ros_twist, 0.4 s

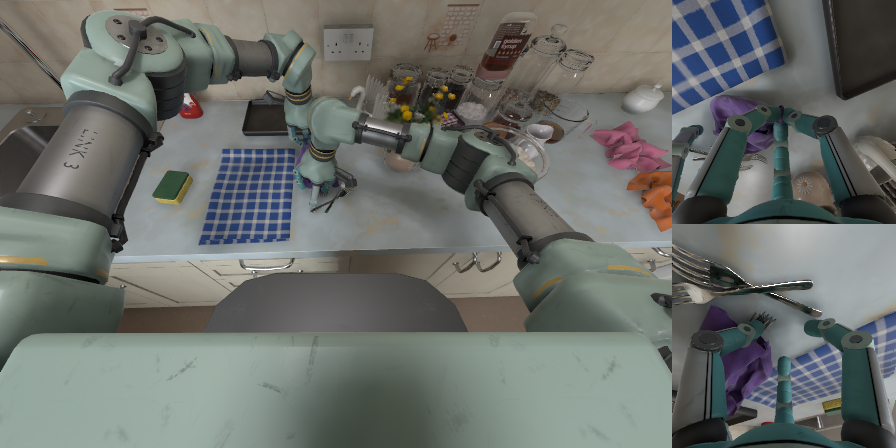R 511 62 935, 1 21 -98, -47 87 18, 53, tips 0 -34 146, 30 17 147, -30 18 147. L 664 84 986, 17 0 -99, 97 17 17, 2, tips 0 5 147, 8 -6 147, -8 -9 145. Base. Head 0 60. Camera 95 1 1484, 50 0 -87, 0 -100 0

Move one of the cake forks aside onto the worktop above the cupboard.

right_twist: {linear: {x: -0.002, y: 0.002, z: -0.001}, angular: {x: 0.00, y: 0.00, z: 0.00}}
right_gripper: {position: 0.055}
right_thumb: {thumb_x: 0.000, thumb_y: -0.003, thumb_z: 0.000}
right_index: {index_x: 0.000, index_y: 0.000, index_z: 0.000}
right_middle: {middle_x: 0.000, middle_y: 0.000, middle_z: 0.000}
left_twist: {linear: {x: -0.001, y: 0.000, z: 0.001}, angular: {x: 0.00, y: 0.00, z: 0.00}}
left_gripper: {position: 0.045}
left_thumb: {thumb_x: 0.000, thumb_y: 0.000, thumb_z: 0.000}
left_index: {index_x: 0.000, index_y: 0.000, index_z: 0.000}
left_middle: {middle_x: 0.000, middle_y: 0.000, middle_z: 0.000}
cmd_vel: {linear: {x: 0.000, y: 0.000}, angular: {z: 0.000}}
head: {pan: 0.00, tilt: 0.00}
